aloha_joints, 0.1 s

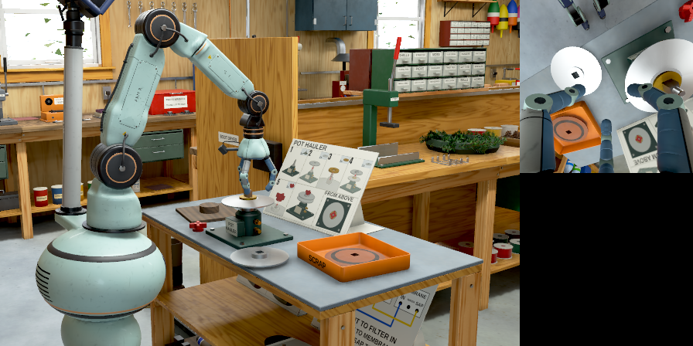R joints 8 10 119 2 47 -41, 395 -49 195, 0 1 -100, 85 53 1, 70, tips 0 -43 146, 37 21 147, -37 22 147. Torso joints 313. Base. Camera -618 -1592 615, 55 81 -20, 83 -56 -1
[0.132, 0.169, 2.070, 0.033, 0.821, -0.712, 0.49, 0.000, -0.043, 0.146, 0.037, 0.021, 0.147, -0.037, 0.022, 0.147, 0.313, 0.000, 0.000, 0.000]

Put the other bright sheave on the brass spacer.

[0.256, 0.168, 2.123, 0.035, 0.773, -0.829, 0.49, 0.000, -0.043, 0.146, 0.038, 0.022, 0.147, -0.038, 0.022, 0.147, 0.313, 0.000, 0.000, 0.000]
